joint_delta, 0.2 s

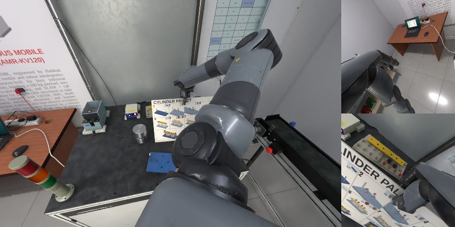R joints 54 122 -98 95 99 -34 42, 310 -730 253, -15 21 -97, 55 -80 -25, 0, tips 17 37 123, 24 51 123, 6 51 123, -14 43 56. L joints -1 94 49 119 98 -98 32, 429 392 621, 0 0 -100, -100 0 0, 96, tips 17 13 122, 29 -106 123, 6 -107 125, -18 -107 121. Torso joints 869. Base. Head -64 41. Camera 88 -76 752, 33 -68 -66, -90 -44 0

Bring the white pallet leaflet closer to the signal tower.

R499537507549484497510500t503523490i499490495m500490494r500500501 L500498501500499499499500 B500500500
